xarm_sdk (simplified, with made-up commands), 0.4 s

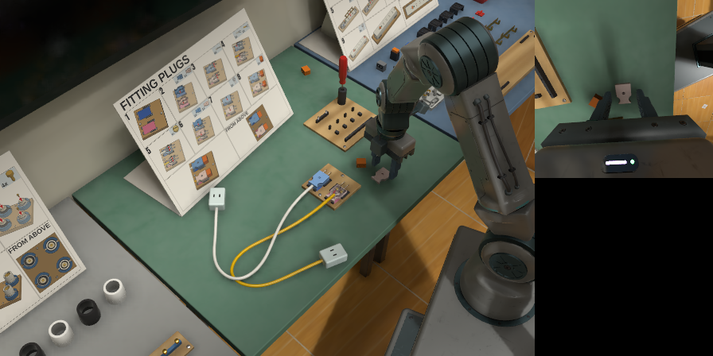R 371 -220 792, 0 0 -100, -91 41 0, 44. Base. Camera 147 788 1932, 30 -57 -76, -90 -44 -2
arm.set_servo_cartesian([370.6, -220.1, 792.2, -180.0, -0.1, -114.1])
arm.set_gripper_position(344)
base.move(0.0, 0.0, 0.0)

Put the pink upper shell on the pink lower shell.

arm.set_servo_cartesian([370.9, -220.9, 776.3, -180.0, -0.1, -113.6])
